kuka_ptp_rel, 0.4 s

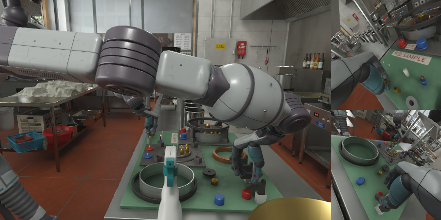R joints 110 25 -112 45 -39 76 76, 855 -187 97, 3 -3 -100, -37 93 -4, 45, tips 21 26 153, 30 91 155, 6 91 155. L joints 109 71 -119 124 32 -83 123, 560 427 36, 3 3 -100, -60 -80 -4, 2, tips 21 -40 153, 24 -72 154, 9 -54 91. Torso joints 482. Camera 530 -848 466, 8 97 -22, 100 -9 1

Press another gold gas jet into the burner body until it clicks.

R: PTP_REL {A1 1.55, A2 1.30, A3 0.04, A4 2.81, A5 -0.25, A6 -0.32, A7 1.49}
R: GRIP(49.4)
L: PTP_REL {A1 0.23, A2 -0.36, A3 0.21, A4 -0.38, A5 0.52, A6 -0.10, A7 -0.30}
L: GRIP(0.0)
L: SET_thumb({thumb_x 0.5, thumb_y -1.7, thumb_z -0.6})
L: SET_index({index_x 0.4, index_y 1.6, index_z -0.2})
L: SET_middle({middle_x 0.0, middle_y -0.5, middle_z -4.5})
